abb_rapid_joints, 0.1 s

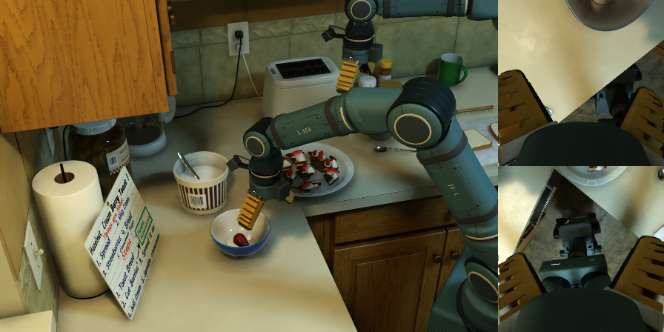R joints -20 19 4 83 -19 87 26, 510 -105 363, 0 0 -100, 0 -100 0, 87. L joints -22 25 -29 97 -9 59 -12, 548 246 189, 1 0 -100, -21 -98 0, 87. Torso joints 124. Camera -34 1142 1040, 47 -68 -56, -84 -55 -4
T_ROB_R: MoveAbsJ [-20.2,18.6,3.6,83.1,-19.5,86.9,26.2], vmax, fine, tool0;
T_ROB_R: g_MoveTo 87.0;
T_ROB_L: MoveAbsJ [-21.8,25.3,-29.1,96.8,-9.4,59.0,-12.3], vmax, fine, tool0;
T_ROB_L: g_MoveTo 87.1;
Set_torso [124.1];

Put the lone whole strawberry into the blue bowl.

Stop;
